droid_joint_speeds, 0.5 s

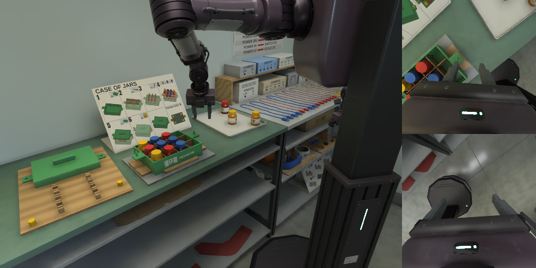R joints -32 -3 6 117 -8 -85 1, 285 -244 805, 0 0 -100, 0 -100 0, 110. L joints 75 113 -104 131 -44 -12 -96, 313 403 963, 33 -8 -94, -25 -97 0, 49. Torso joints 829. Base. Camera -658 542 1349, 89 -12 -43, -15 -99 -4

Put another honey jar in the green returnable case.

[0.00, 0.00, 0.00, 0.00, 0.00, 0.00, 0.00, 0.00, 0.00, -0.86, 0.07, -0.22, -0.10, -0.30, 0.60, 0.50, 0.000, 0.000, 0.000, 0.000]
